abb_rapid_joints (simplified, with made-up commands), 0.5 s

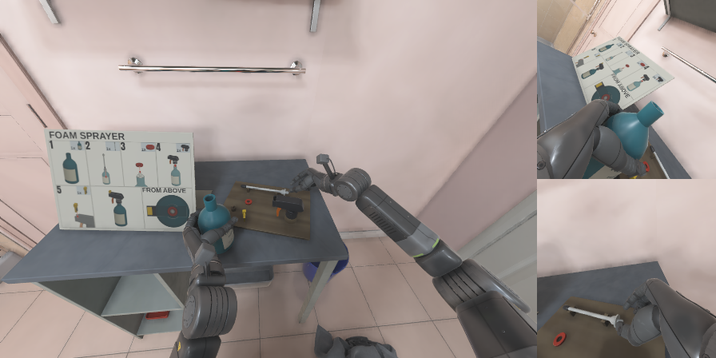R joints 55 44 -39 97 51 -51 71, 643 -186 62, 23 69 -68, 95 -32 0, 12, tips 15 28 124, 15 66 125, 6 44 74, -10 40 66, -22 39 60. L joints 11 -3 -36 129 -54 -65 119, 502 68 103, 89 -43 -18, -43 -90 -1, 72, tips 16 4 125, 22 -83 125, 4 -84 126, -12 -87 122, -27 -88 109. Torso joints 175. Base. Head -9 29. Camera 171 -16 487, 77 -13 -62, -15 -99 2
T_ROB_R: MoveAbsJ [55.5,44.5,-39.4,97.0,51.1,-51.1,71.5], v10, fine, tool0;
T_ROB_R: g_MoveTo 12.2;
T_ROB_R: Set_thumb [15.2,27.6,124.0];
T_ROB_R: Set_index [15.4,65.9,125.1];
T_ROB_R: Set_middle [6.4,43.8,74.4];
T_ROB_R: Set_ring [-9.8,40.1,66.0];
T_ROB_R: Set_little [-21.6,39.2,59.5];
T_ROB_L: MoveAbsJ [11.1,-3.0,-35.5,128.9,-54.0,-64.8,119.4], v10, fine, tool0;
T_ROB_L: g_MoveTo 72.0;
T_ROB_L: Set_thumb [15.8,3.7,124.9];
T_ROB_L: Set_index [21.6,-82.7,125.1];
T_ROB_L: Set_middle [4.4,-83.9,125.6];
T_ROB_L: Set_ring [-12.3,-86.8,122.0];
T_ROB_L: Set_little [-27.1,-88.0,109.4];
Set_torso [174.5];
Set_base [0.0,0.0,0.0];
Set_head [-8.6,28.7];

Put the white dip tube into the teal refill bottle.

T_ROB_R: MoveAbsJ [55.6,44.1,-39.5,96.9,50.7,-51.3,71.8], v10, fine, tool0;
T_ROB_R: g_MoveTo 12.4;
T_ROB_R: Set_thumb [15.3,27.4,124.0];
T_ROB_R: Set_index [15.2,66.3,125.1];
T_ROB_R: Set_middle [6.4,44.0,74.1];
T_ROB_R: Set_ring [-9.8,40.2,66.8];
T_ROB_R: Set_little [-21.4,39.4,60.3];
T_ROB_L: MoveAbsJ [11.0,-2.7,-35.3,128.6,-53.6,-64.7,119.5], v10, fine, tool0;
T_ROB_L: g_MoveTo 56.8;
T_ROB_L: Set_thumb [13.0,-31.5,125.9];
T_ROB_L: Set_index [20.2,-60.6,121.3];
T_ROB_L: Set_middle [4.2,-70.4,122.6];
T_ROB_L: Set_ring [-12.1,-81.1,121.6];
T_ROB_L: Set_little [-25.9,-83.5,110.5];
Set_base [-0.1,0.1,0.0];
Set_head [-8.7,28.6];
